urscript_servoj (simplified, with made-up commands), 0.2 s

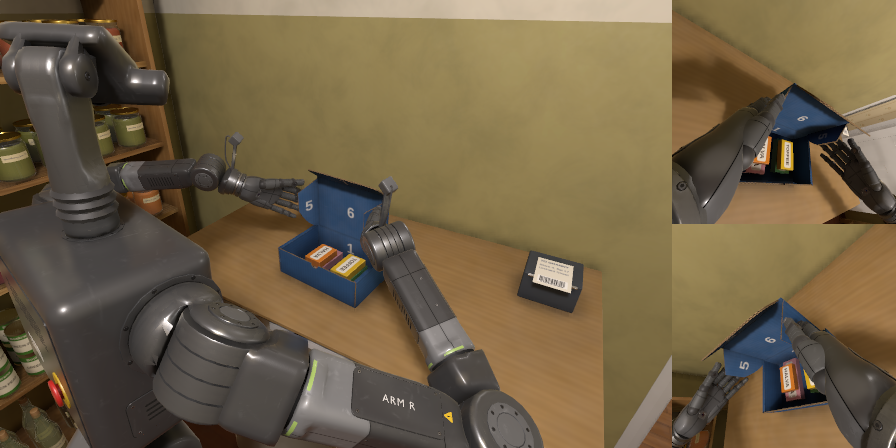R joints 57 49 -51 123 61 -47 115, 470 -34 1052, 2 97 -25, 92 -11 -37, 30, tips 55 104 74, 27 144 96, 4 154 102, -18 145 97, -40 123 85. L joints 69 69 -66 125 72 -32 112, 465 119 1052, 8 -96 -25, -91 -17 37, 28, tips 56 -104 75, 27 -143 97, 4 -152 103, -18 -145 97, -40 -123 85. Torso joints 269. Base. Camera -101 -500 1469, 66 57 -49, 66 -75 1
right: servoj([1.0020, 0.8589, -0.8828, 2.1475, 1.0583, -0.8153, 2.0012])
right: rq_move(176)
right: set_thumb([0.055, 0.104, 0.074])
right: set_index([0.027, 0.144, 0.096])
right: set_middle([0.004, 0.154, 0.102])
right: set_ring([-0.018, 0.145, 0.097])
right: set_little([-0.040, 0.123, 0.085])
left: servoj([1.2032, 1.2054, -1.1482, 2.1852, 1.2517, -0.5507, 1.9523])
left: rq_move(180)
left: set_thumb([0.056, -0.104, 0.075])
left: set_index([0.027, -0.143, 0.097])
left: set_middle([0.004, -0.152, 0.103])
left: set_ring([-0.018, -0.145, 0.097])
left: set_little([-0.040, -0.123, 0.085])
set_torso([0.269])
set_base([0.000, 0.000, 0.0000])

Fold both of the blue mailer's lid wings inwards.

right: servoj([1.0032, 0.8518, -0.8869, 2.1414, 1.0668, -0.8065, 1.9850])
right: rq_move(181)
right: set_thumb([0.056, 0.104, 0.074])
right: set_index([0.028, 0.140, 0.100])
right: set_middle([0.005, 0.153, 0.103])
right: set_ring([-0.017, 0.145, 0.097])
left: servoj([1.1976, 1.1918, -1.1443, 2.2068, 1.2172, -0.5565, 1.9846])
left: rq_move(188)
left: set_thumb([0.055, -0.104, 0.075])
left: set_index([0.027, -0.140, 0.101])
left: set_middle([0.007, -0.149, 0.106])
left: set_little([-0.040, -0.122, 0.085])
set_base([0.000, 0.000, 0.0002])
